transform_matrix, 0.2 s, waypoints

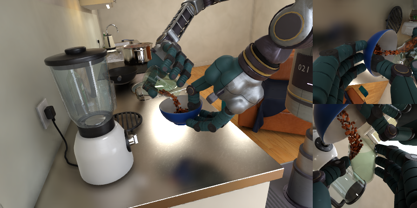R 773 40 233, 27 94 -20, -69 33 64, 64, tips 0 -52 232, 37 37 234, 0 40 235, -37 40 235. L 687 101 123, 37 -56 -74, 42 -61 67, 0, tips 0 13 230, 37 -6 233, 0 -14 234, -37 -7 233. Camera 895 625 434, -14 -90 -42, -97 20 -11
right matrix: -0.672 -0.688 0.273 0.773 0.041 0.334 0.942 0.040 -0.739 0.644 -0.196 0.233; gripper: 0.064; thumb: 0.000 -0.052 0.232; index: 0.037 0.037 0.234; middle: 0.000 0.040 0.235; ring: -0.037 0.040 0.235
left matrix: 0.829 0.421 0.368 0.687 0.559 -0.613 -0.558 0.101 -0.010 0.668 -0.744 0.123; gripper: 0.000; thumb: 0.000 0.013 0.230; index: 0.037 -0.006 0.233; middle: 0.000 -0.014 0.234; ring: -0.037 -0.007 0.233

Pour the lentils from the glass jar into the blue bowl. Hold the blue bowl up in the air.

right matrix: -0.597 -0.751 0.281 0.769 0.064 0.305 0.950 0.038 -0.800 0.586 -0.134 0.237; gripper: 0.050; thumb: 0.000 -0.030 0.227; index: 0.037 0.027 0.232; middle: 0.000 0.026 0.232; ring: -0.037 0.026 0.232
left matrix: 0.830 0.416 0.373 0.688 0.558 -0.609 -0.564 0.100 -0.008 0.676 -0.737 0.126; thumb: 0.000 -0.002 0.223; index: 0.037 -0.002 0.231; middle: 0.000 0.005 0.225; ring: -0.037 -0.005 0.232
